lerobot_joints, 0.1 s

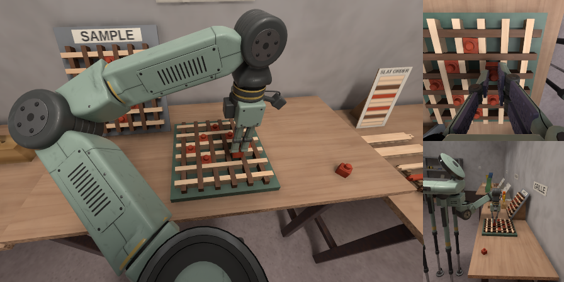R joints -46 107 57 125 55 104 2, 516 -119 95, 0 0 -100, -100 1 0, 14. Torso joints 507. Base. Head -7 47. Camera 235 -9 416, 68 -8 -73, -12 -99 0
{"j1.pos": -46.4, "j2.pos": 107.4, "j3.pos": 56.8, "j4.pos": 125.5, "j5.pos": 55.4, "j6.pos": 104.5, "j7.pos": 1.6, "grip.pos": 11, "t1.pos": 506.5, "forward.pos": 0.0, "left.pos": 0.0, "turn_left.pos": 0.0, "pan.pos": -7.0, "tilt.pos": 46.9}

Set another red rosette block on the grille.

{"j1.pos": -46.9, "j2.pos": 107.0, "j3.pos": 57.6, "j4.pos": 126.4, "j5.pos": 56.3, "j6.pos": 103.9, "j7.pos": 1.8, "grip.pos": 5, "t1.pos": 506.6, "forward.pos": 0.0, "left.pos": 0.1, "turn_left.pos": 0.0, "pan.pos": -7.1, "tilt.pos": 46.9}
